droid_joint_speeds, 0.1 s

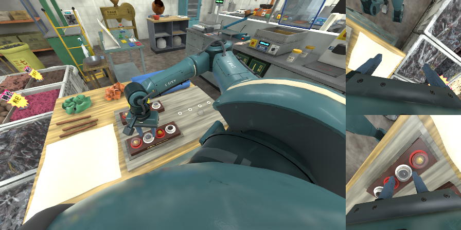R joints 92 53 -105 125 -97 78 -57, 358 -191 82, -1 0 -100, 77 64 -1, 46. L joints -24 128 35 128 121 -73 53, 337 246 245, 0 0 -100, 0 100 0, 110. Torso joints 379. Base. Head -47 47. Camera 84 -58 506, 46 -50 -73, -73 -68 0

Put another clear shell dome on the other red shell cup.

[0.19, 0.62, 0.08, 0.22, 0.17, 0.18, -0.43, 0.58, 0.00, 0.01, 0.01, 0.00, 0.00, 0.00, 0.01, 0.00, 0.000, 0.000, 0.000, 0.00, 0.00, 0.00]
